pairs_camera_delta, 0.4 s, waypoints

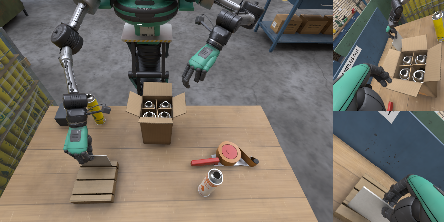R -296 173 642, -2 67 74, 4 74 -67, 0, tips 15 40 124, 23 54 125, 6 53 125, -10 40 60, -21 40 54. L 104 -121 645, -4 62 79, 74 -51 44, 57, tips 15 -11 125, 24 -83 126, 6 -83 125, -10 -40 66, -22 -39 60. Base. Camera 784, 3 -62 -78

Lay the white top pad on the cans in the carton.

R: position x=+24 y=-71 z=-58 rotation rx=-6.5 ry=+0.4 rz=+0.0 thumb thumb_x=+1 thumb_y=+13 thumb_z=-5 index index_x=-1 index_y=-6 index_z=-2 middle middle_x=+0 middle_y=-7 middle_z=-3 ring ring_x=+0 ring_y=+1 ring_z=-2 little little_x=+0 little_y=+1 little_z=-2 | L: position x=+15 y=+1 z=+0 rotation rx=+0.1 ry=+0.1 rz=+0.0 grip=+1 thumb thumb_x=+0 thumb_y=+1 thumb_z=+0 index index_x=+0 index_y=+0 index_z=+0 middle middle_x=+0 middle_y=-1 middle_z=+0 ring ring_x=+0 ring_y=-1 ring_z=+0 little little_x=+0 little_y=+0 little_z=+0 | base forward=+0 left=+0 turn_left=+0.0
